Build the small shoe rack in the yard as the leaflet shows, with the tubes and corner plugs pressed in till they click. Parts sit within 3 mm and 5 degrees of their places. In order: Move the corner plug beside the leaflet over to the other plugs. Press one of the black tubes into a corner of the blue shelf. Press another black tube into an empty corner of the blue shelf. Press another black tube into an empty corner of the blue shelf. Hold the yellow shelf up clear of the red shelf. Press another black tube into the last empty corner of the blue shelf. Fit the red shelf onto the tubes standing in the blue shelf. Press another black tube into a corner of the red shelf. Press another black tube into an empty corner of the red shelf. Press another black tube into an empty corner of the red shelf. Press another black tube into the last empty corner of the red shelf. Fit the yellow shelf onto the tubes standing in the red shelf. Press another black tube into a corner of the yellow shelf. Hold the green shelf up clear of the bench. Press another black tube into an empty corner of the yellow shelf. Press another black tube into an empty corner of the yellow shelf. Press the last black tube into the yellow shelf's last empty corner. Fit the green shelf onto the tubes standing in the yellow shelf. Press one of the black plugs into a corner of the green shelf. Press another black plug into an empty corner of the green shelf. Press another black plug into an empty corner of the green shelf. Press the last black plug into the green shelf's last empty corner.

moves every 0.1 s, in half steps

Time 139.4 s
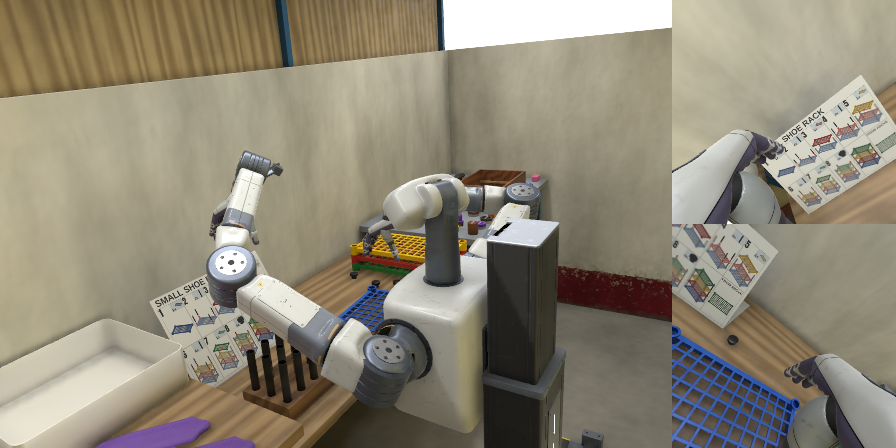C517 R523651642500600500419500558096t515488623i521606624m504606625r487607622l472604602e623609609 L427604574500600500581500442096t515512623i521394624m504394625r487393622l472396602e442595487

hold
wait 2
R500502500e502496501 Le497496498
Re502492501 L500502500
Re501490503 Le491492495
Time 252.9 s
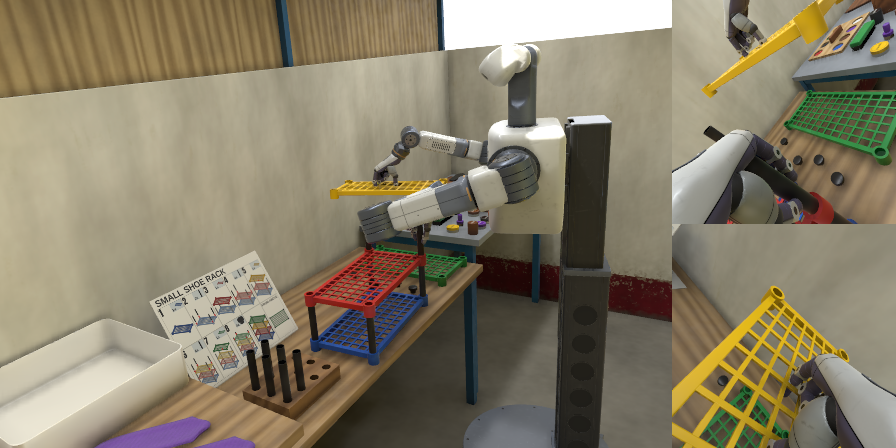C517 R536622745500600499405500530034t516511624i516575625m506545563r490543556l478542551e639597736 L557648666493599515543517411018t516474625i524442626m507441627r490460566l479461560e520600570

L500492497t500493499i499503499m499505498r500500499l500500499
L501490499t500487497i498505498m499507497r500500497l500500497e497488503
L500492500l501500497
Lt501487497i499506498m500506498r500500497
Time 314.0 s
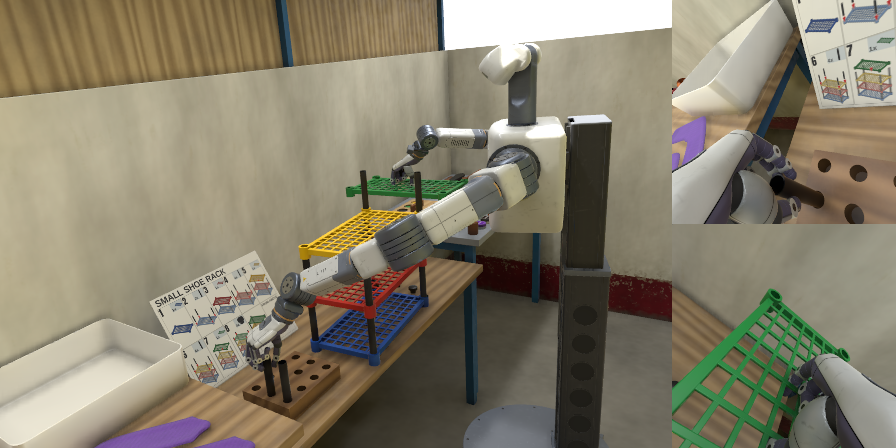C517 R553622740500600500418500557032t515513624i516576625m506545562r490543556l478542551e656585736 L441676536500600500598500518017t515471625i524439626m506439626r490460566l478461559e528591502

L500476500t501488497i499505498m500503498r500500499l500500499
L500450500t502480494i499509497m499506496r500500497l501500497
L501424504t502482495m499506497
L504406510501504499500t502484495r500500497e508454476
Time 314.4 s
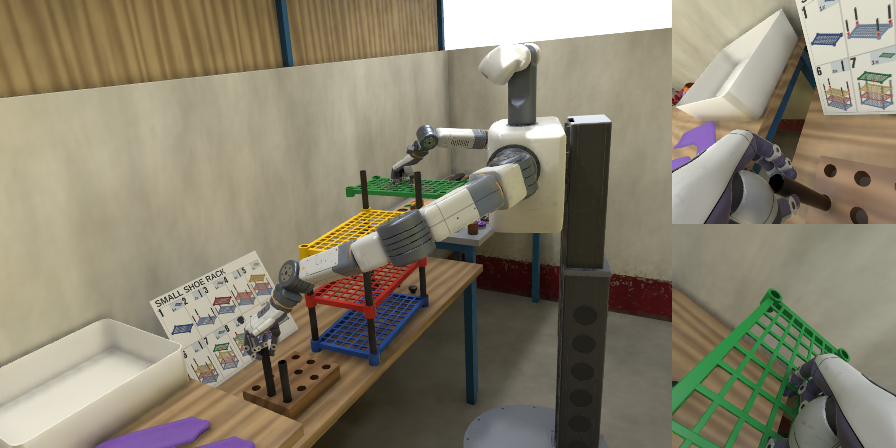C517 R553622740500600500418500557032t515513624i516576625m506545562r490543556l478542551e656585736 L441666537500600500598500518014t515468624i525440626m506439625r490460563l479461557e530587499

L511398529501516499500i498509497m500507497r500500497l501500498
L517398544500530500500t502483495l501500498
L523400561500538500500i498510497m500508497r500500497l500500498
L522400564500540500500t503481493i498511496r500500497l500500498
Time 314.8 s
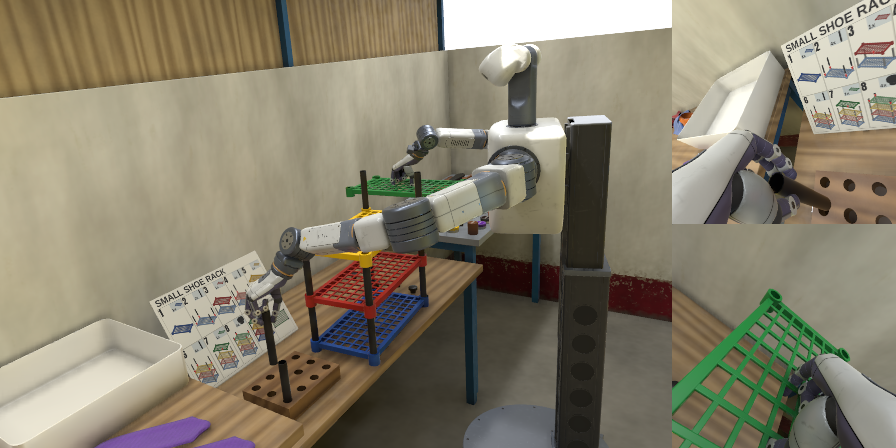C517 R553622740500600500418500557032t515513624i516576625m506545562r490543556l478542551e656585736 L444646546500600500600500498014t515468624i525440626m506439625r490460560l479461555e532579494

L524400566500540500500t503480493m500509496l500500498
Re500498500 L524400566500540500500i497511496r500499498l500499498e501464499
L525402567501540499500t503480493r500499498e497466503
L524400568501542499500t503479493i497512496m499510496l500499499e494468508
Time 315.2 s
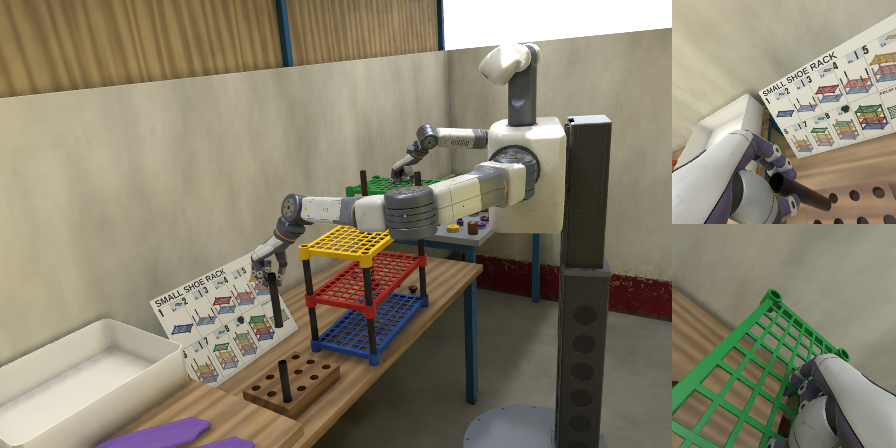C517 R553622740500600500418500557032t515513624i516576625m506545562r490543556l478542551e656585736 L449627559500600500596500472014t515468624i524440626m507439625r490460557l479460552e532573494

L525400567500540500500r500499499l500499499e490468515
L525400567500540500500
L525400567500540500500r499499499l500499499
L522400567501540499500
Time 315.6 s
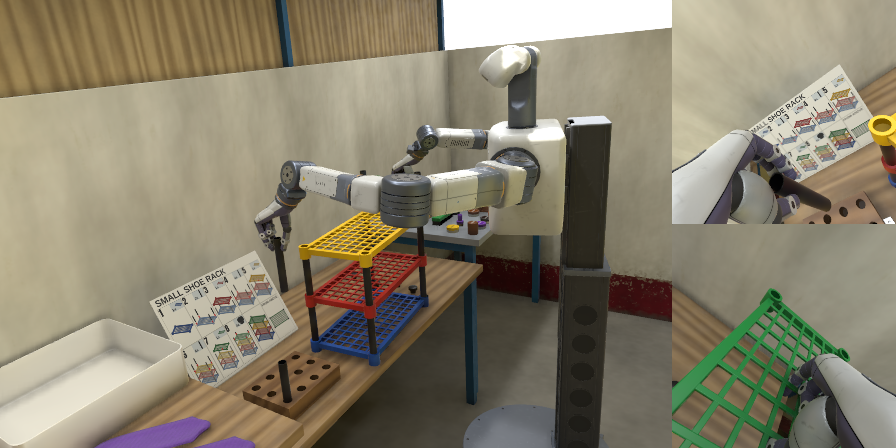C517 R553622740500600500418500557032t515513624i516576625m506545562r490543556l478542551e656586736 L454608572500600500585500447014t515468624i524440626m506439625r490459556l478459551e530567497

L524404568501542499500
L525408570500542500500r500498499
L528420576500542500500e476468545
L530434584500542500500e473468553
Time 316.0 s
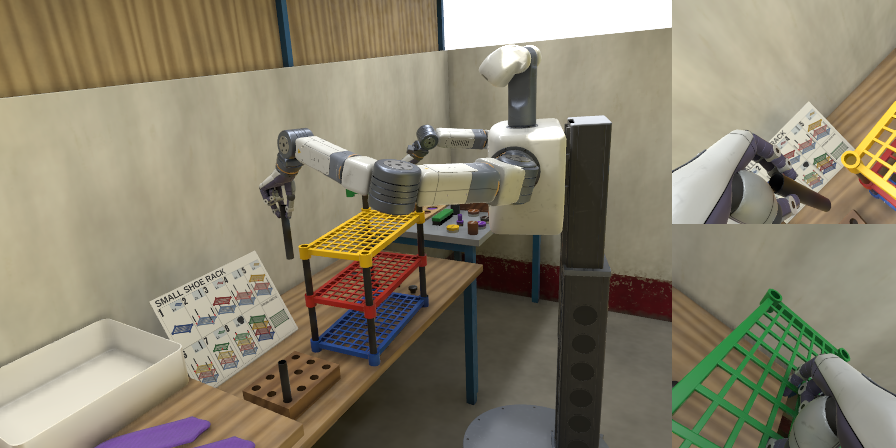C517 R553622740500600500418500557032t515513624i516576625m506545562r490543556l478542551e656585736 L459590586500600500567500425014t515468624i524440626m506439625r490457556l478458551e526561504

L533456590500540500500
L533476593500538500500
L528492578500532500500
L521502560501524499500
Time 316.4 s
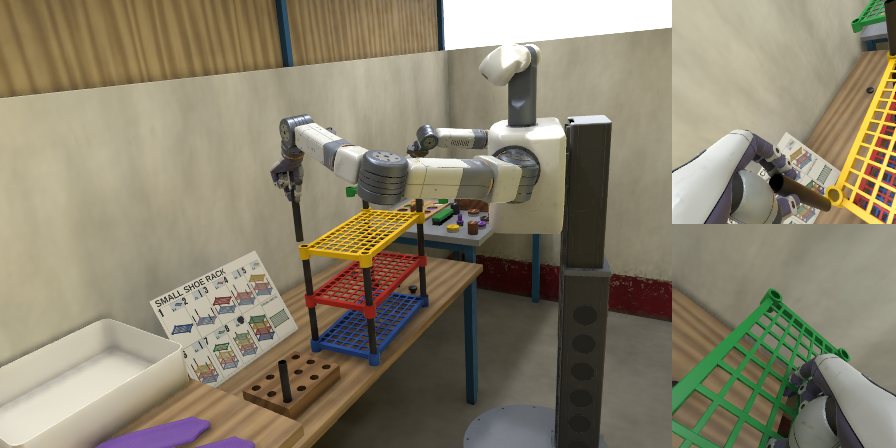C517 R553622740500600500418500557032t515513624i516576625m506545562r490543556l478542551e656585736 L465586603500600500547500412014t515468624i524440626m506439625r490457556l478458551e521559515

L511504531
L505502511
L503500500500500500500
L501500499
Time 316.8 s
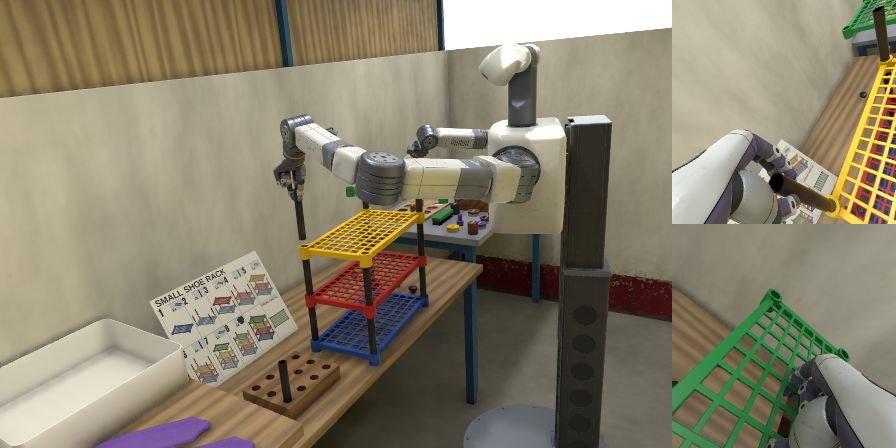C517 R553622740500600500418500557032t515513624i516576625m506545562r490543556l478542551e656585736 L466586605500600501544500410014t515468624i524440626m506439625r490457556l478458551e519559518

hold
L501506499503500500500
L504516496506500500500
L507522493
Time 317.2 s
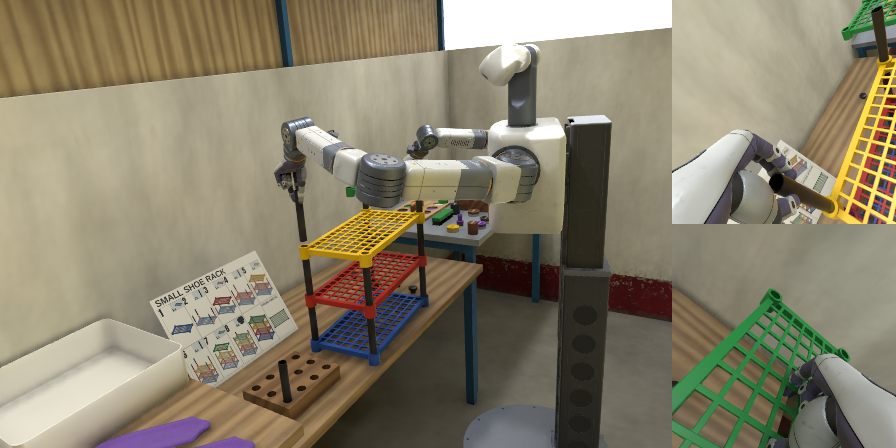C517 R553622740500600500418500557032t515513624i516576625m506545562r490543556l478542551e656585736 L466588605500600502544502410014t515468624i524440626m506439625r490457556l478458551e520560517

L503522494
L501524499
L500526500e500504497
L500522500
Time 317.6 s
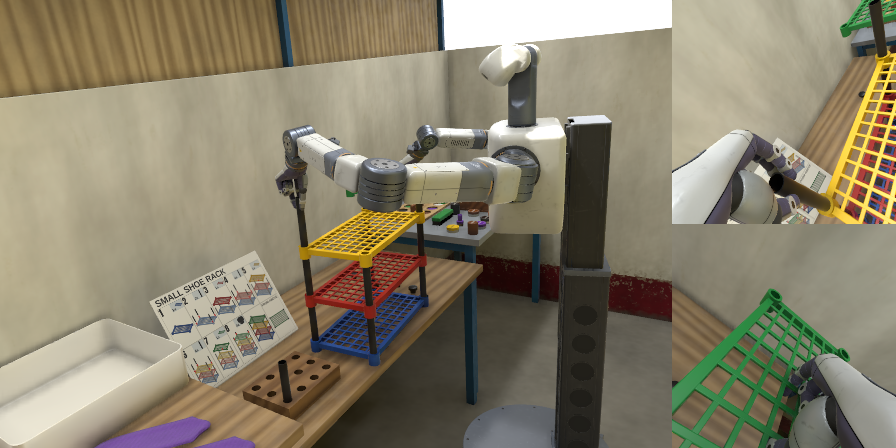C517 R553622740500600500418500557032t515513624i516576625m506545562r490543556l478542551e656585736 L466593605500600503544502410014t515468624i524440626m506439625r490457556l478458551e520562515

hold
hold
hold
hold
L500512500504500502500t502489497i499506498m500505498
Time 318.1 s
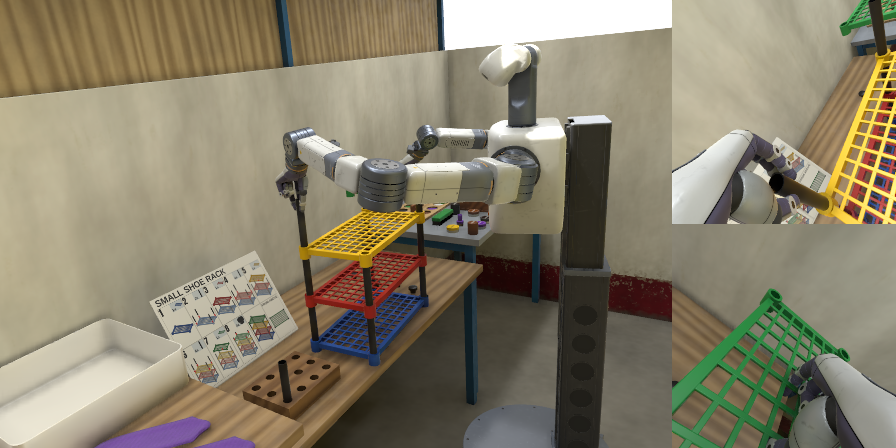C517 R553622740500600500418500557032t515513624i516576625m506545562r490543556l478542551e656585736 L467594605500600503544502410014t515468624i524440626m506439625r490457556l478458551e520562515

L499528499510500504500t500499500i500501500m500501500
L500556497518500510500t500502500i500498500m500498500
L500578494521500513500t500504500i500496500m500496500
L500588494t500504500i500495500m500496500
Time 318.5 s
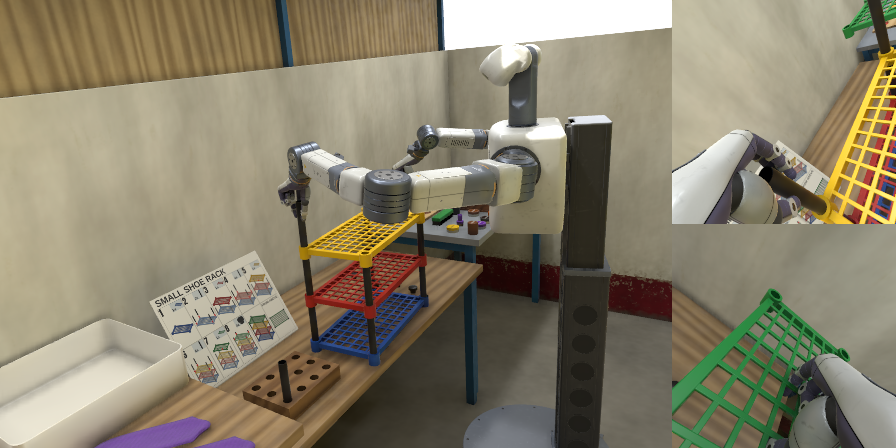C517 R553622740500600500418500557032t515513624i516576625m506545562r490543556l478542551e656585736 L466603605495599512543513411019t515471625i524438626m506437625r490457556l478458551e522569509

L500572497m500497500
L501554499497500500500t500501500i500497500r500502504l500501503e503512500
L504552496494500497500
L503554494493500496500r500501504l501501504
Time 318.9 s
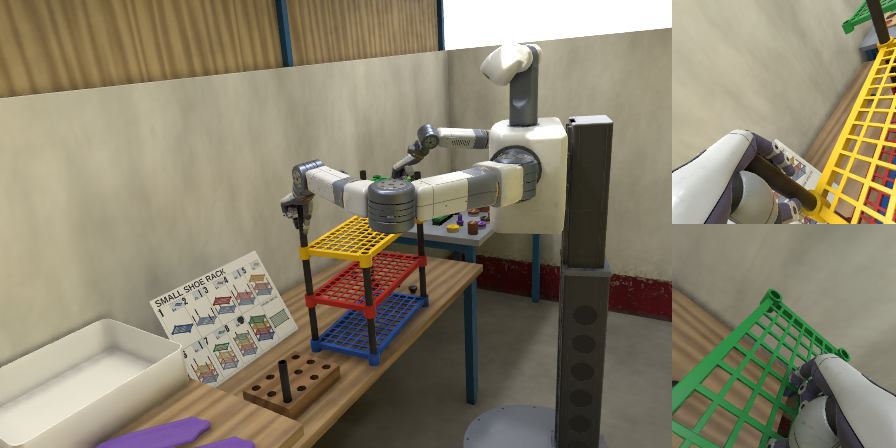C517 R554622740500600500418500557032t515513624i516576625m506545562r490543556l478542551e656585736 L467609605492598515543517411025t515473625i524434626m506434625r490458557l478459552e523572507

Lr500500502l500500502
Rt503517498 L496552496l501500501
hold
Ll501501500
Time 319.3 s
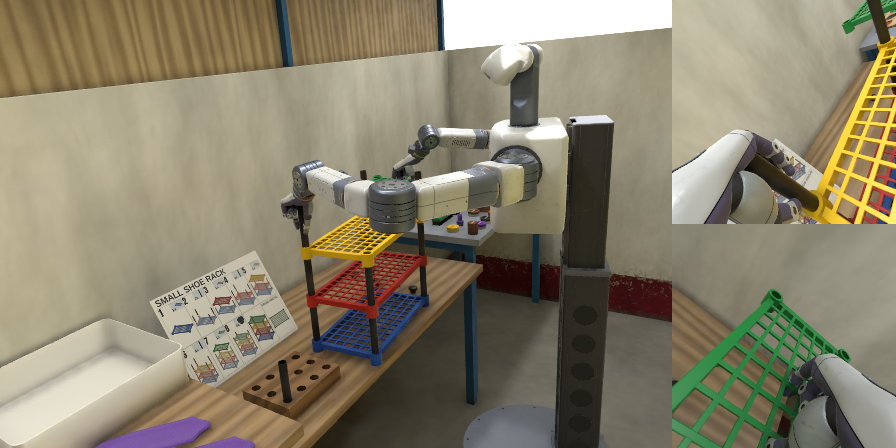C517 R554622740500600500418500557032t517513624i516576625m506545562r490543556l478542551e656585736 L467610605492598515543517412025t515473624i524434626m506434625r490459560l478459555e523573507

R492500500 L497546497t500494500i499507500m500505500r500501506l501502505
Rt500518498i501485498 L497534497496500496500
L496520498497500497500i500507499m500505500
L494508500499500499500t501500499i500501499m500505500
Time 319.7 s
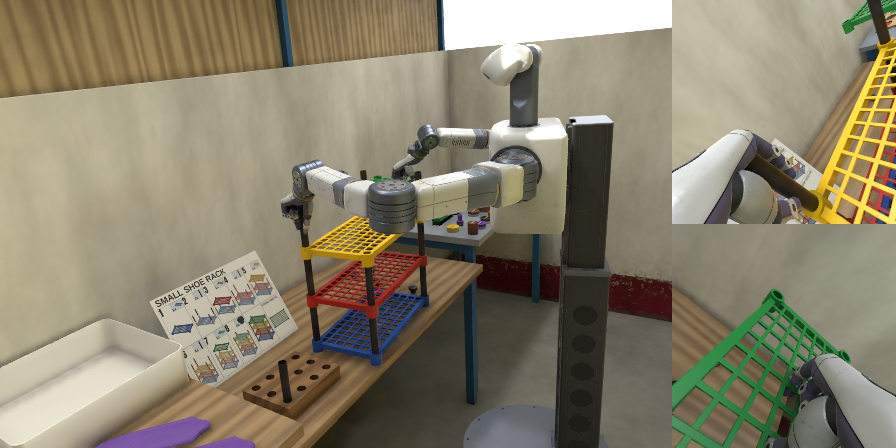C517 R554622740500600500418500557032t517513624i515576625m506545562r490543556l478542551e656585736 L467609605493599515544517412018t514471625i524439626m506439625r490460566l479462560e523573507

L496500501500500500500m500505500
L497498500m500505500
L499496499t500492499i499504500m500501499r500500499l500499499
L499492499t501486497i499506499m500503498r500500497l500500498
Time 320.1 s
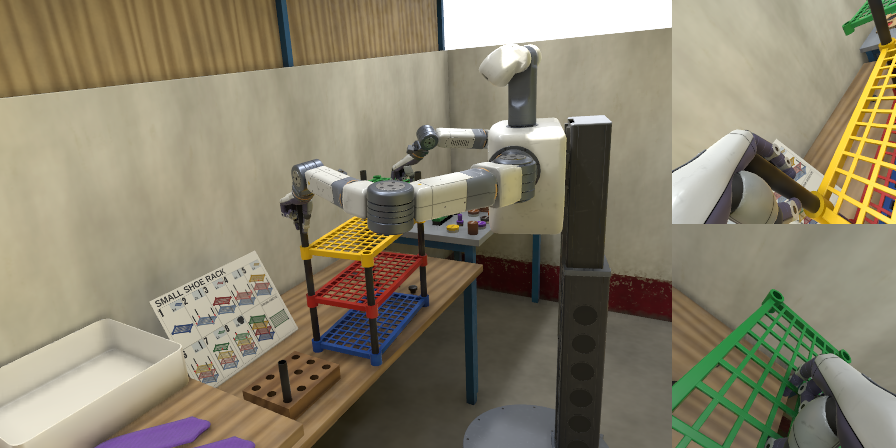C517 R553622740500600500418500557032t517513624i515577625m506545562r490543556l478542551e656585736 L466609605492598516543517412018t515472624i524439625m506441626r490460566l479461560e523573507

L500490500t501484496i499507498m499504497l501500497
Lt501488497i499506498r500500497l501500497
Rt499517498 Lt501487497i499507498r500500497
Lt501486496m500505497r500500497l501500497
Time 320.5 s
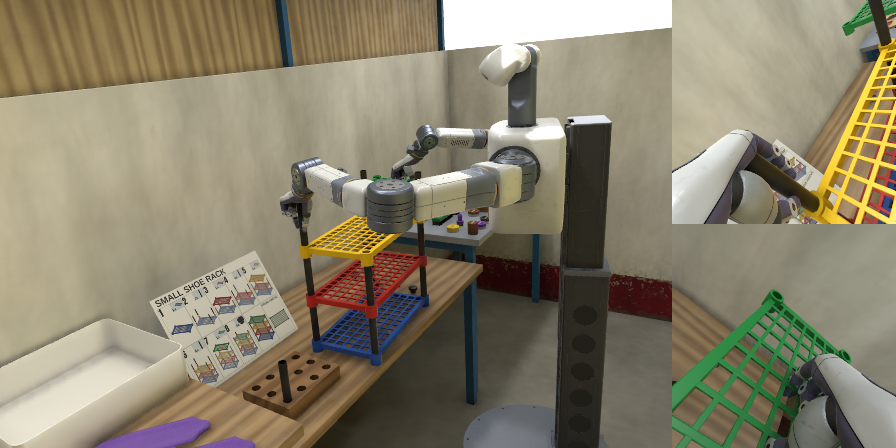C517 R553622740500600500418500557032t517513624i515577625m506545562r490543556l478542551e656585736 L466608605493599515543517412015t515470624i524439626m506441625r490460562l479461556e523572507

L499498499t501484495i499508497r500500497
Lt501488497i499506498m500504498l500500499
L500502500t500496499i500502499m500501499r500500501l500500501
L500506500t500502500i500499500m500499500
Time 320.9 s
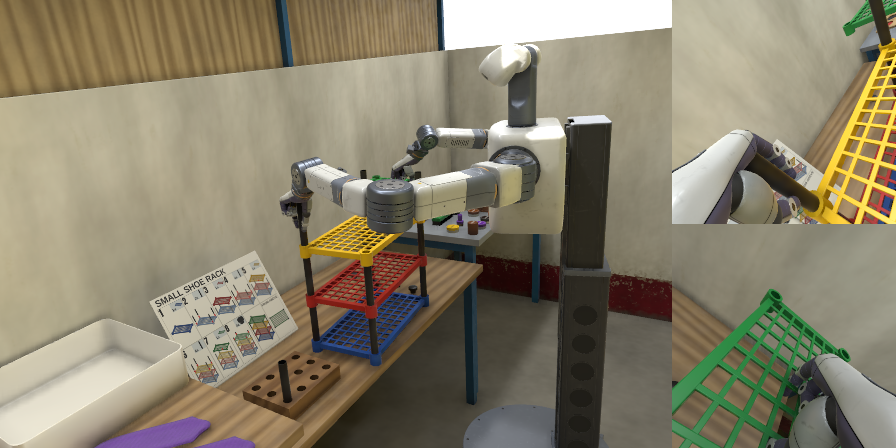C517 R553622740500600500418500557032t515514624i515577625m506545562r490543556l478542551e656585736 L466608605492599515544517412016t514471625i524439626m506440625r490460561l479461555e523572507

Lt500504500i500497500m500497500
L500498500t500505500i499495500m500495500l500500501
L500476500497500497500t501509500i499489500m500489500r500500502l500500502
L500450500493500496500t501505500i500492500l500500503
